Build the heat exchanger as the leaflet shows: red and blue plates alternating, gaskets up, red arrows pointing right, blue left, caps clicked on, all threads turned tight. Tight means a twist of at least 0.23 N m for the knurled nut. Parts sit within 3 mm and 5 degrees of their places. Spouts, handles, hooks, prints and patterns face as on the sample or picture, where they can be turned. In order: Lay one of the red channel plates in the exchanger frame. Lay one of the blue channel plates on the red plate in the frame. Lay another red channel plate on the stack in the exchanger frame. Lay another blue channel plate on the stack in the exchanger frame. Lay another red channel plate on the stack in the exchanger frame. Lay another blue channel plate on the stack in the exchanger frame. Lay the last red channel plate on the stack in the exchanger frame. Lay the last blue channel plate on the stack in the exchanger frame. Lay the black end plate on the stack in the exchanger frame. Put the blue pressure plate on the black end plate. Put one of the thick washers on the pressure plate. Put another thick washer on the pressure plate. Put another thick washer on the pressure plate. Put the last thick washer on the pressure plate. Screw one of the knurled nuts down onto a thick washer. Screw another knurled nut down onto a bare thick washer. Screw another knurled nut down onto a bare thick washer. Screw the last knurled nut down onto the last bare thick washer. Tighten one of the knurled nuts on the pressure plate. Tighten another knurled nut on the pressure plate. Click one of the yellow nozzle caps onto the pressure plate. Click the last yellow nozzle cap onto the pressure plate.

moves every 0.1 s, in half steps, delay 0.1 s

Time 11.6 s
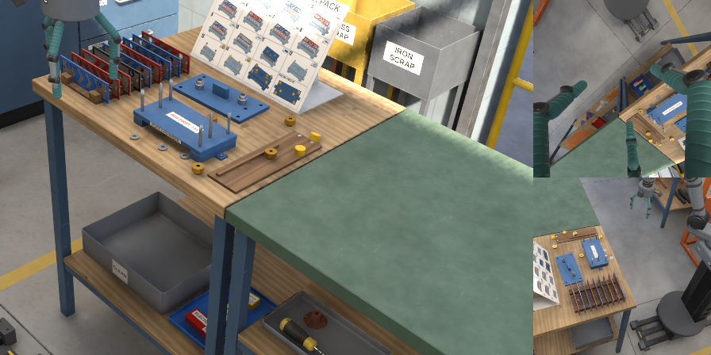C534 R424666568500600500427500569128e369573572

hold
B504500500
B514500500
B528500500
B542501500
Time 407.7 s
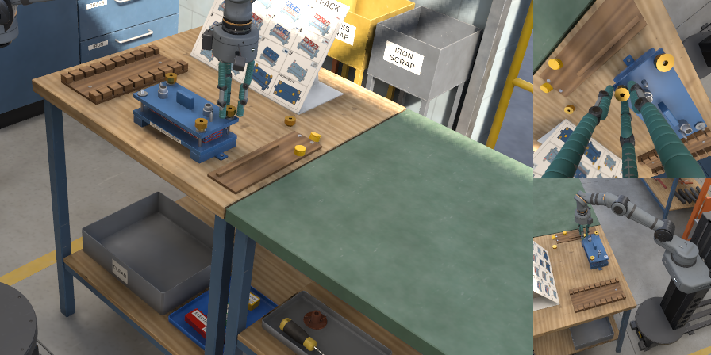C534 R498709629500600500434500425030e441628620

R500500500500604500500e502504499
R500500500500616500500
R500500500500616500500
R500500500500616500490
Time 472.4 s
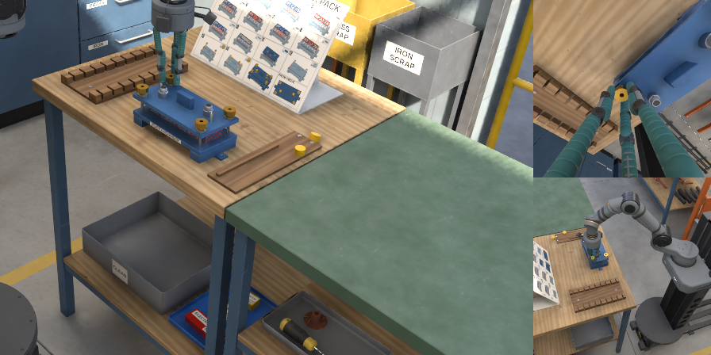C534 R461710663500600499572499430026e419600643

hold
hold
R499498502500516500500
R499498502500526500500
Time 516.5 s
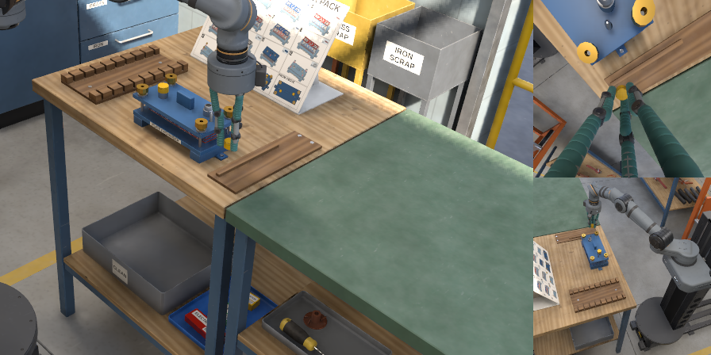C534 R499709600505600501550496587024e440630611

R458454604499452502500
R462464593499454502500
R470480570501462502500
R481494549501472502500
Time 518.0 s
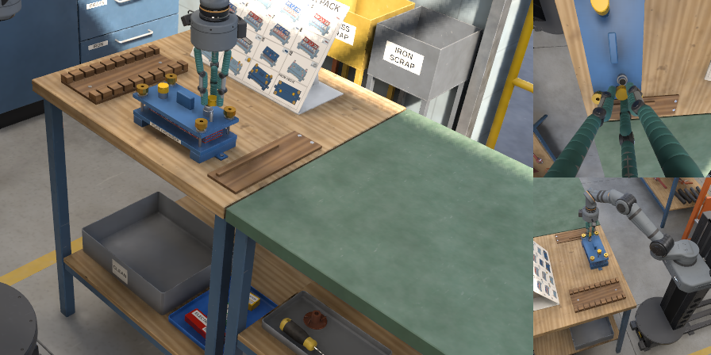C534 R488701627504600503506497600024e429613631

R494504507
R494506505
R496506507502498501500
R495506509
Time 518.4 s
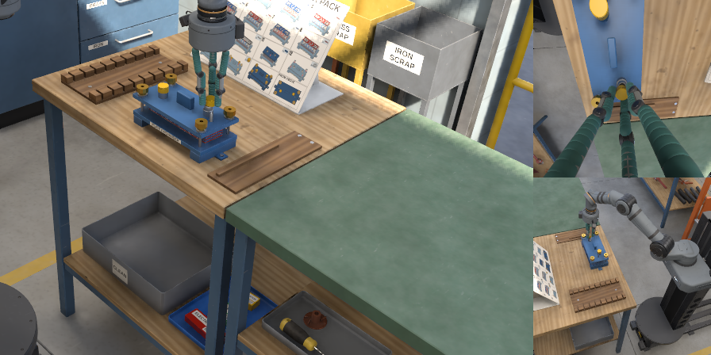C534 R487702628504600503506497600024e428613632

R496506507
R496506505
R497508503
R498510499
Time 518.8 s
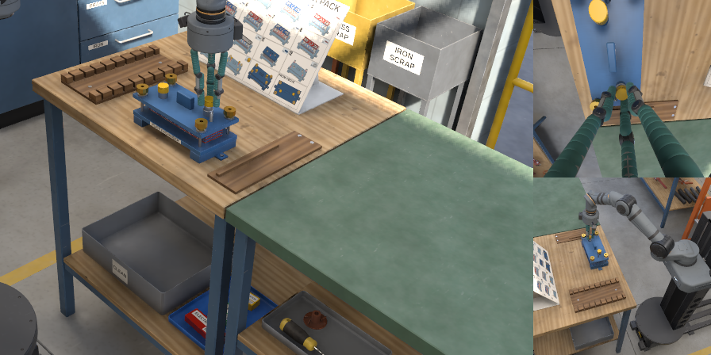C534 R486704630504600504505496600024e428613633

R500510500
R499510502
R499508502
hold
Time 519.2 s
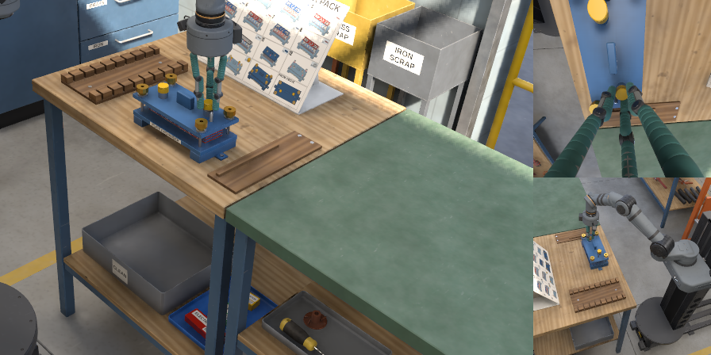C534 R486706630504600504505496600024e428613633

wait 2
R499506502
R499514502
R499520502
R499526502
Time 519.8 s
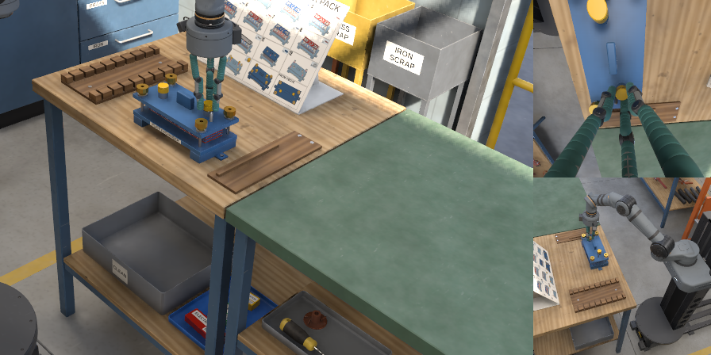C534 R486706630505600503505496600024e428614634

hold
hold
hold
R500520500499500502510
R500512500499500504508
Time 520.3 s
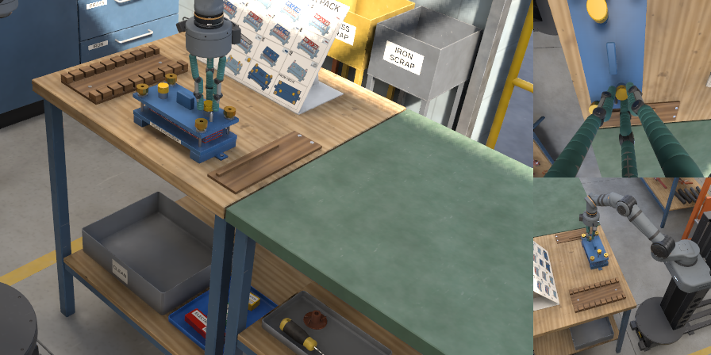C534 R486706630505600504505496600024e428614634

R500498500498500506500
R502474499496500505470
R499470498496500505500
R501480498497500503500
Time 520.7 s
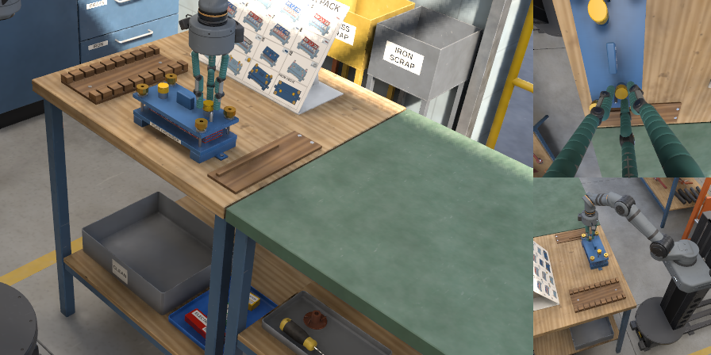C534 R486704630501600501505498600026e429614634

R502492499498500501500
R501500498
R501502498
R501504498
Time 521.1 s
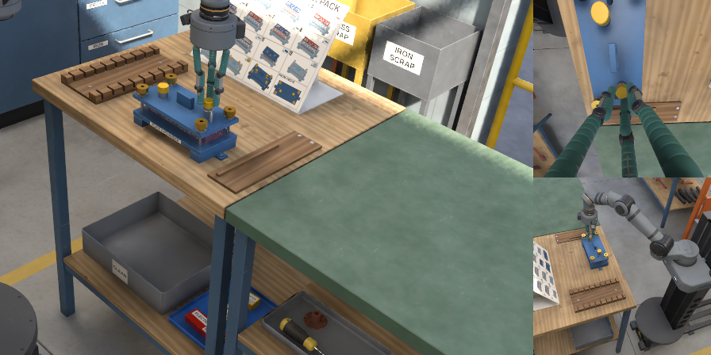C534 R486703630500600500505500600025e430614634

hold
hold
R502502499500500500500
hold
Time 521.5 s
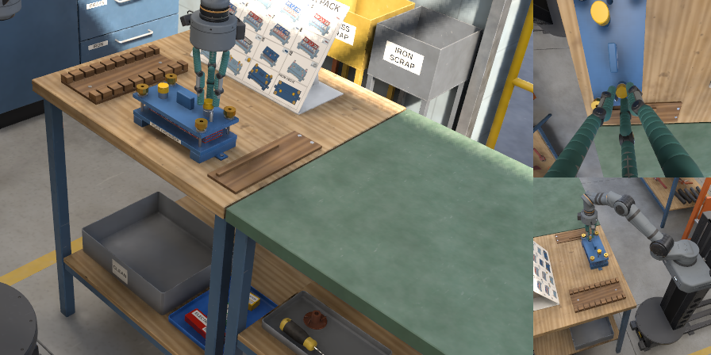C534 R486703630500600500505500600024e430614634

hold
hold
R501506498
R501510498
R501512498
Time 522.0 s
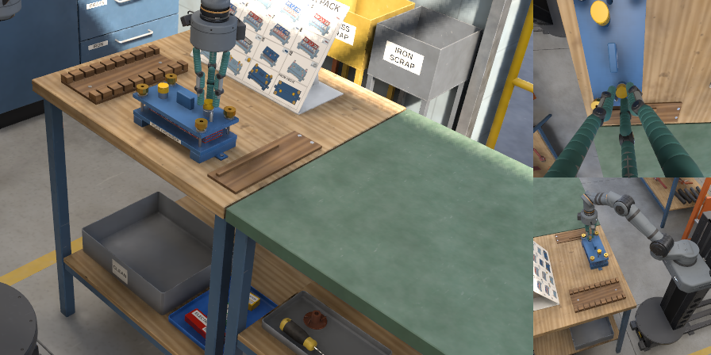C534 R486703630500600500505500600024e430614634

R501512498
R501518498
R501522498
R501526498
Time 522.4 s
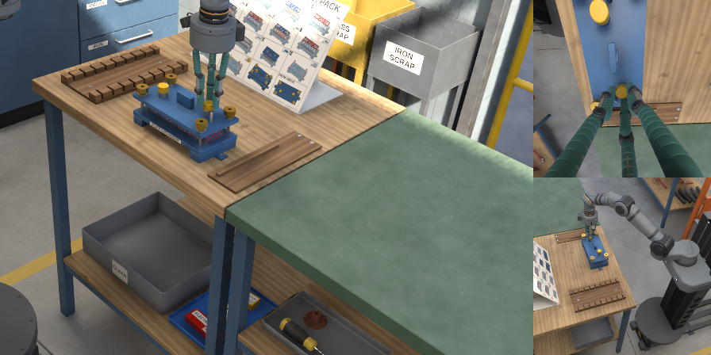C534 R486704630500600501505499600024e430615634

R501530498
R501532498
hold
hold
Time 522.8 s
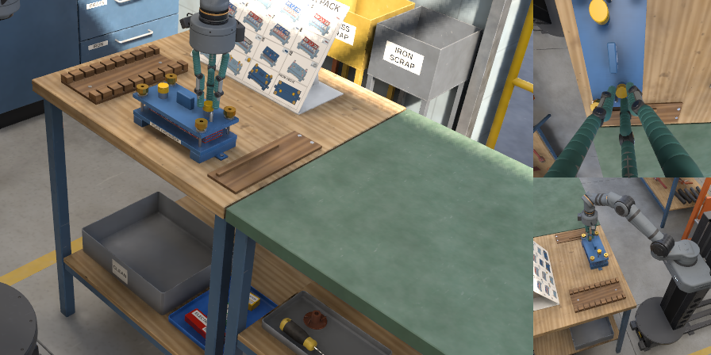C534 R486705630501600501505499600024e430615634

R500518500
R500508500499500502510
R500498500
R501488498
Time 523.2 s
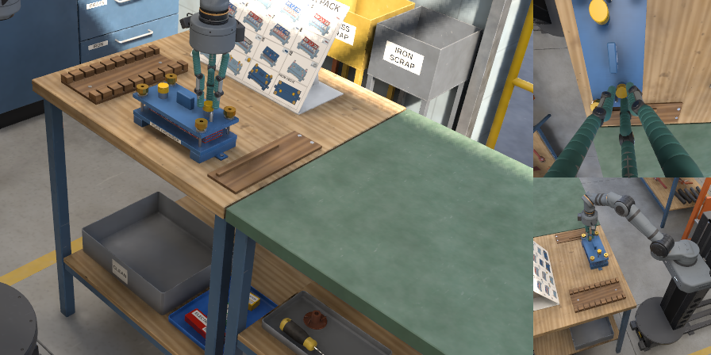C534 R486705630501600501505499600025e430615634

R500486500
R499494502
R499506502
R500514500
